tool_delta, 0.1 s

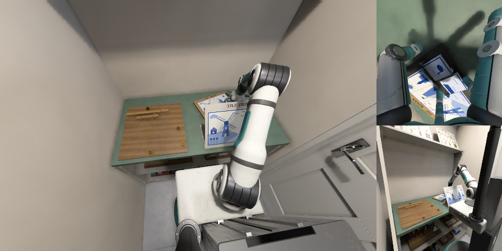R 365 740 704, 4 98 18, -90 11 -42, 116, tips 0 -65 147, 113 -37 129, 38 54 147, -38 54 147, -113 -37 129. Base. Head -8 56. Camera 778, 0 83 56, 100 0 0

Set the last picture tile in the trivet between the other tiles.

R486504502500500500500t500501500i500500500m501499500r499499500l500500500 E500500
